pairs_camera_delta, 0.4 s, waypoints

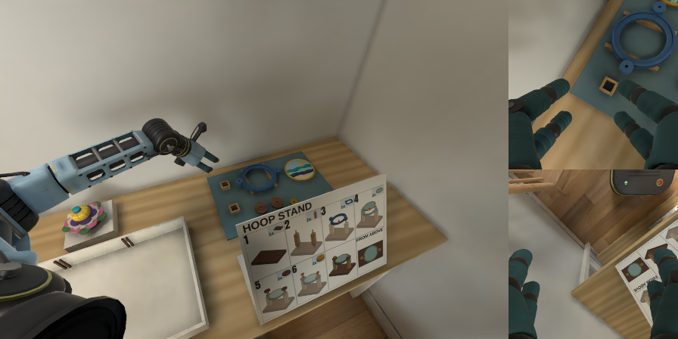R 425 191 247, 0 70 72, -94 -25 24, 112, tips 19 -66 131, 19 66 131, -19 66 131, -19 -66 131. L -161 -34 719, 28 20 94, 78 53 -34, 44, tips 19 30 131, 19 -30 131, -19 -30 131, -19 30 131. Base. Head 20 46. Camera 681, 0 -70 -72

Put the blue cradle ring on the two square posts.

R: position x=+0 y=+1 z=-1 rotation rx=+0.1 ry=+0.1 rz=-0.1 | L: position x=+0 y=+0 z=-1 rotation rx=+0.1 ry=+0.1 rz=-0.1 grip=+1 thumb thumb_x=+0 thumb_y=+0 thumb_z=+0 index index_x=+0 index_y=-1 index_z=+0 middle middle_x=+0 middle_y=+0 middle_z=+0 ring ring_x=+0 ring_y=+0 ring_z=+0 | base forward=+40 left=-24 turn_left=-6.7 | head pan=-0.1 tilt=+0.0
